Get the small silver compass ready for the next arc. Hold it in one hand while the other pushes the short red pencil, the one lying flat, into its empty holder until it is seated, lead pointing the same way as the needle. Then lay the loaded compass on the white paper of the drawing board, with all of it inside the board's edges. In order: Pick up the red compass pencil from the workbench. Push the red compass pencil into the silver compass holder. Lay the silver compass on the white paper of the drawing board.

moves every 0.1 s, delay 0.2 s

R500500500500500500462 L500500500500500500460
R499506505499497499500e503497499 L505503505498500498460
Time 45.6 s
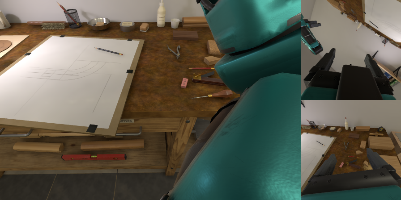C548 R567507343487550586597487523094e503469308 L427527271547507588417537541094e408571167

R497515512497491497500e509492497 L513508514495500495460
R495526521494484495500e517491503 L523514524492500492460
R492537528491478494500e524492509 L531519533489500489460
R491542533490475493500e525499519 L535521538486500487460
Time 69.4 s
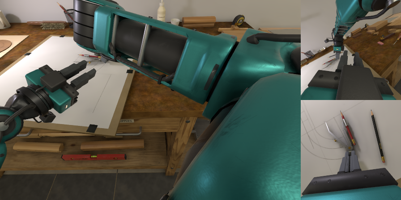C548 R450591399454586522543500590006e481522317 L462555332549507587573552455022e421581218

R500505500
R500504500
R500505500
R500507500
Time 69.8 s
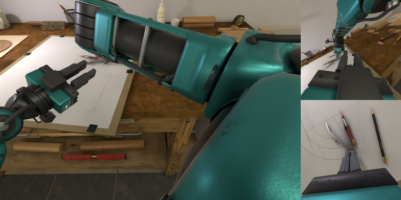C548 R450593399454586522543500590006e481523317 L462555332549507587573552455022e421581218

R500500500
hold
hold
hold
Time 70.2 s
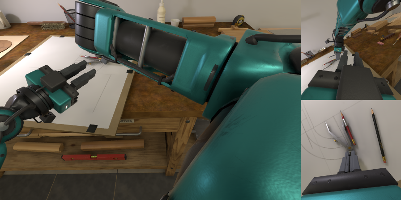C548 R450593399454586522543500590006e481523317 L462555332549507587573552455022e421581218

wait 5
R500500500500500500516
hold
hold
hold
hold
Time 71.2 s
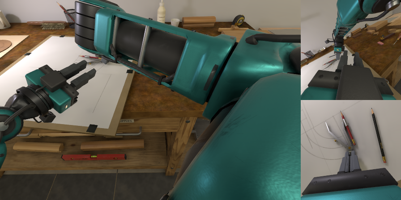C548 R450593399454586522543500590007e481523317 L462555332549507587573552455022e421581218

hold
R500495499
R501487499
R504477498
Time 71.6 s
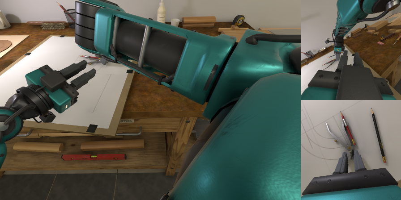C548 R450593399454586522543500590022e481523317 L462555332549507587573552455022e421581218

R507468497
R508462496
R510461496
R509466496
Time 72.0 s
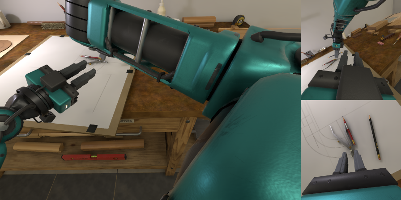C548 R452583398454586522543500590022e480517315 L462555332549507587573552455022e421581218

R506475497
R504486498
hold
hold
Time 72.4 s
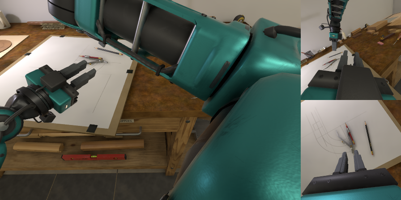C548 R456568397454586522543500590022e479509312 L462555332549507587573552455022e421581218

hold
hold
R500500500
hold
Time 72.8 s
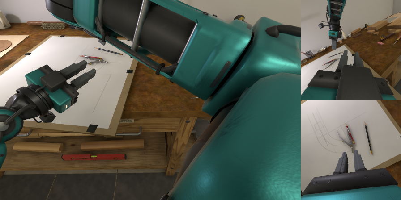C548 R456567396454586522543500590022e479508311 L462555332549507587573552455022e421581218

hold
hold
hold
hold
